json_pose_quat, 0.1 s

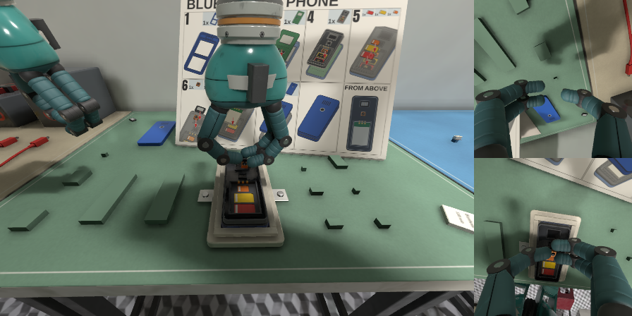R 389 75 41, 1 1 -100, 48 -88 -1, 1, tips 0 -11 129, 12 6 129, -12 9 131. L 362 348 76, 18 7 -98, 14 99 9, 22, tips 0 20 130, 12 -19 131, -12 -19 130. Base. Head 17 34. Camera 192 26 188, 79 24 -56, 29 -96 0
{"right": {"position": [0.389, 0.075, 0.041], "rotation": [0.004, -0.969, -0.247, -0.004], "gripper": 0.001, "thumb": [0.000, -0.011, 0.129], "index": [0.012, 0.006, 0.129], "middle": [-0.012, 0.009, 0.131]}, "left": {"position": [0.362, 0.348, 0.076], "rotation": [0.086, 0.076, 0.993, 0.040], "gripper": 0.022, "thumb": [0.000, 0.020, 0.130], "index": [0.012, -0.019, 0.131], "middle": [-0.012, -0.019, 0.130]}, "base": [0.000, 0.000, 0.000], "head": [0.291, 0.599]}

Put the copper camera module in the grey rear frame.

{"right": {"position": [0.390, 0.075, 0.038], "rotation": [0.004, -0.967, -0.256, 0.000], "gripper": 0.000, "thumb": [0.000, -0.008, 0.127], "middle": [-0.012, 0.005, 0.129]}, "left": {"position": [0.362, 0.347, 0.076]}}
